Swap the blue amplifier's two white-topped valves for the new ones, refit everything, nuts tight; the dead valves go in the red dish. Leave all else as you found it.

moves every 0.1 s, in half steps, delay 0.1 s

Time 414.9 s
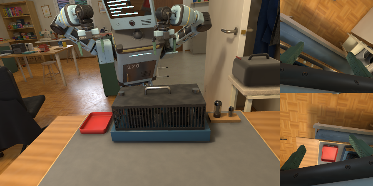C524 R431551502500600500597500525110e374510552 L535563515500600500597500524110e601526550

hold
R500496500 L500496500
R499486502e501486504 L499486502e499508489
R499472502e500470506 L499472502e499506483
R499460502e502458507 L500460500e496494484
R500452500e505454506 L500452500e493484488
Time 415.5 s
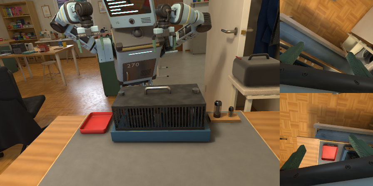C524 R431546503500600500597500525110e374507553 L535558516500600500597500524110e601527548

R500448500498500499500e505454506 L499448502e492478491
R500452500e503456505 L499454502e493474494
R500456500e503456505 L500456500e493472496
R500456500e505456504 L501456498e495472496
R500460500e503458503 L500460500e494472498
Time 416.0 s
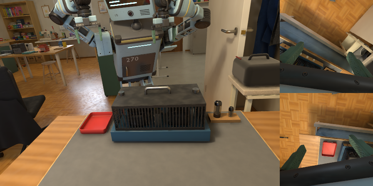C524 R431533503500600499597500525110e375495554 L535545516500600500597500524110e599521546

R500462500e503458503 L499462502e496472499
R500458500e503456503 L500458500498500499500e494470498
R500456500e503454505 L500458500e494468498
R500456500e503454503 L500458500e494468498
R500458500e503454503 L500458500e492468498
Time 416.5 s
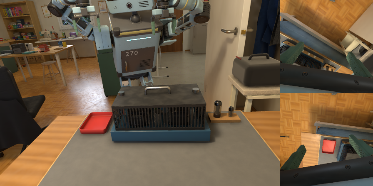C524 R431522503500600499597500525110e376483555 L535534516500600499597500524110e598513546

R500458500e503454503 L500458500e492470498
R501466498e502456501 L501466498e494472500
R501478496502500501500e501460498 L501478498502500501500e497474503
Re501478496 L501494498
hold
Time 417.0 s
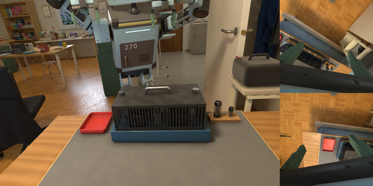C524 R431513503500600500597500525110e377471556 L535525516500600500597500524110e597505546

hold
hold
hold
hold
B504501498
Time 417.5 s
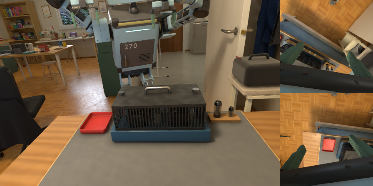C524 R431513503500600500597500525110e377470555 L535525516500600500597500524110e597505546

B511504494
R501500496 B521507489
B530511484
B539514480
B547516476
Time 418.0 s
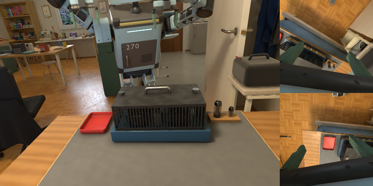C524 R433513496500600500598500522110e380470552 L537525505500600500598500521110e599505536

B553517472
B557519469
B562521467
B565521466
B566521466
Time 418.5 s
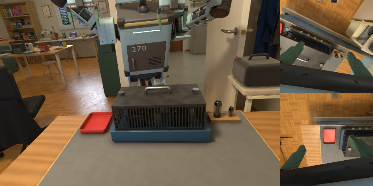C524 R437513475500600500599500511110e390470537 L542525473500600500600500510110e607505498

B565521466
B563521467
B561520468
B556519470
B551517473
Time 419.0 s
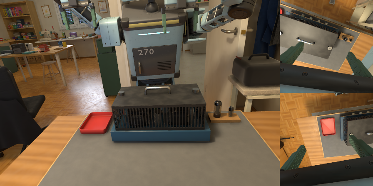C524 R439513451500600500600500498110e400470519 L543525436500600500600500497110e610505453

B544515477
B536512481
B527509485
B517506490
B508503495
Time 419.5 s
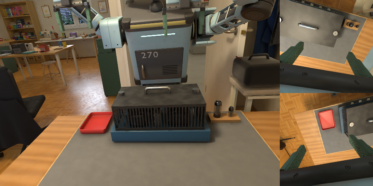C524 R438513437500600500600500491110e405470506 L541526413500600500599500490110e609505423

hold
hold
hold
hold
hold
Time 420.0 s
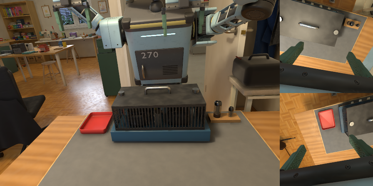C524 R438513437500600500600500490110e406470505 L540525413500600500599500489110e608505420

hold
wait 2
R498500501500502500500
R491500502498506499500
R482502505499510498500
R475504507499514496500
